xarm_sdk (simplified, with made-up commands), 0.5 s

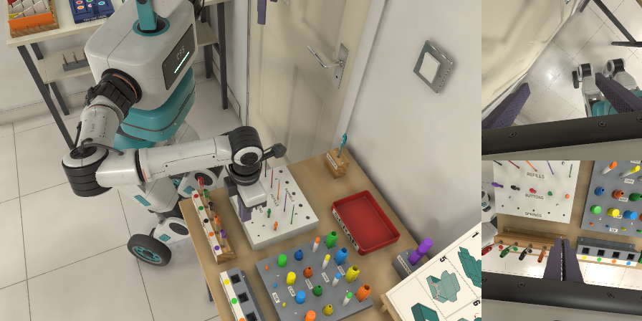R 463 -357 137, 0 0 -100, 66 -75 0, 3. L 316 307 284, 0 0 -100, 0 -100 0, 128. Base. Camera 618 -839 988, -20 59 -78, 95 33 0
right.set_servo_cartesian([463.0, -356.9, 137.5, 179.8, -0.2, 41.2])
right.set_gripper_position(22)
left.set_servo_cartesian([316.1, 306.9, 284.4, 180.0, 0.0, 0.0])
left.set_gripper_position(850)
base.move(0.0, 0.0, 0.0)

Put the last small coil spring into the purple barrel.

right.set_servo_cartesian([417.6, -397.0, 131.9, 180.0, 0.2, 41.2])
right.set_gripper_position(2)
left.set_servo_cartesian([316.1, 306.5, 284.6, 180.0, 0.0, 0.0])
